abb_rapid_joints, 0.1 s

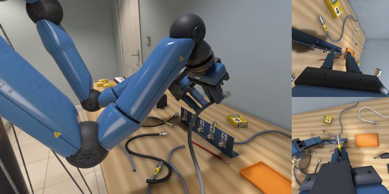R joints -16 26 112 10 -104 -4, 605 -27 1079, 49 31 -81, 44 -89 -7, 10. L joints 1 11 107 27 -77 -140, 624 130 984, 62 -43 -66, 34 -61 72, 36. Torso joints 695. Base. Camera 380 -487 1262, 5 94 -34, 100 -7 -5
T_ROB_R: MoveAbsJ [-16.0,26.1,112.1,9.6,-103.6,-3.9], vmax, fine, tool0;
T_ROB_R: g_MoveTo 9.8;
T_ROB_L: MoveAbsJ [1.3,11.4,107.4,26.8,-77.2,-139.7], vmax, fine, tool0;
T_ROB_L: g_MoveTo 36.2;
Set_torso [694.6];
Set_base [0.0,0.0,0.0];

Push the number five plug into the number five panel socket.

T_ROB_R: MoveAbsJ [-16.1,21.2,110.3,10.7,-98.8,-5.4], vmax, fine, tool0;
T_ROB_R: g_MoveTo 0.3;
Set_base [0.1,-0.2,0.0];
